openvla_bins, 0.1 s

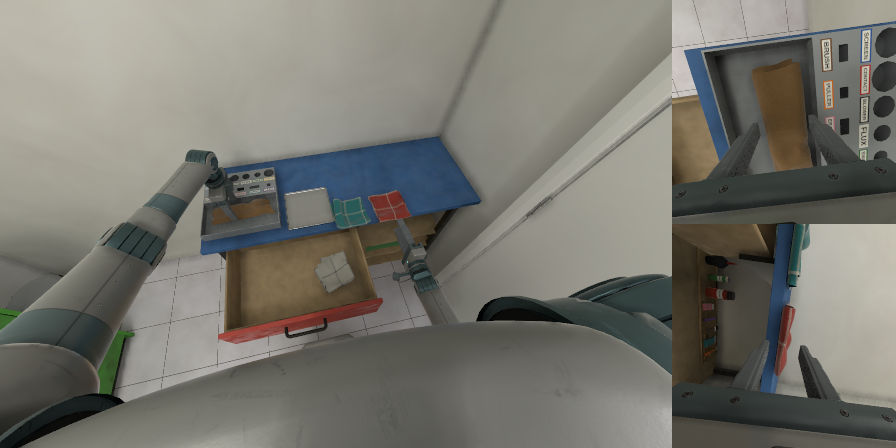R 252 10 948, -21 -79 57, -1 -58 -81, 49. L -408 -65 946, -2 47 89, -22 -87 45, 81. Base. Head -12 58. Camera 1607, 0 -53 -85

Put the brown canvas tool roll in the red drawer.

127 126 129 128 128 128 98 128 129 130 128 128 128 161 128 128 128 128 128
